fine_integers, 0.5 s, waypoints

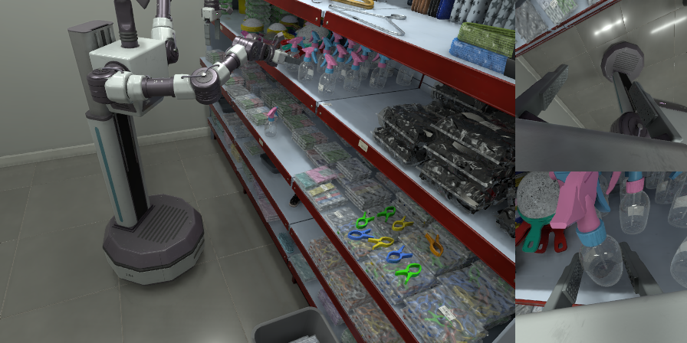R 644 308 1135, 63 72 -31, 75 -66 1, 58. L 251 349 1166, 0 0 -100, 0 -100 0, 104. Camera 879 -1138 1592, -20 78 -59, 96 28 4
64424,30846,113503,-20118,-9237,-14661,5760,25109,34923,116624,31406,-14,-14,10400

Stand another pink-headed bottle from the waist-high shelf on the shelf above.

64373,30744,113478,-20027,-9314,-14509,8604,25121,34898,116563,31409,-19,-4,10400
